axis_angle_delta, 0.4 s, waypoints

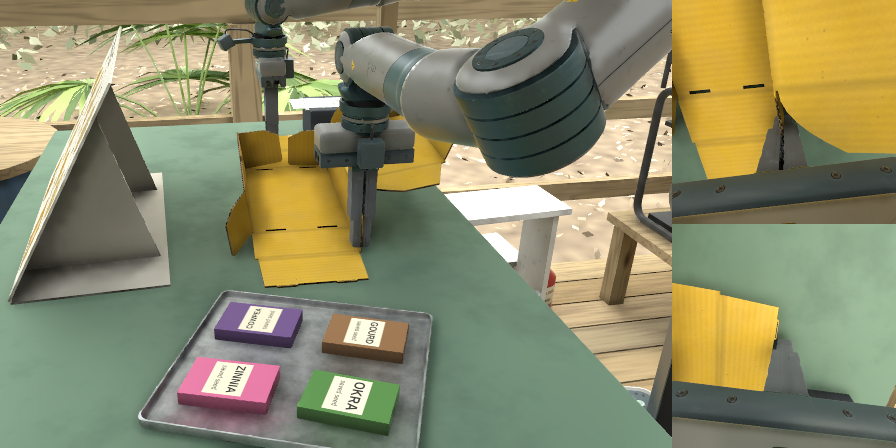R 739 -211 27, -1 0 -100, 33 -95 0, 0. L 518 191 16, 2 -3 -100, -94 -35 0, 2. Base. Camera 439 1044 434, 12 -90 -42, -99 -14 1

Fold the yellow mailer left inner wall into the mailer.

right position: -0.7 2.3 4.5; rotation: 0.95 0.30 -0.03 5.8; gripper: 0.0
left position: 0.0 0.0 0.0; rotation: -0.98 0.05 -0.20 0.8; gripper: 0.0
base: 0.0 0.0 0.0
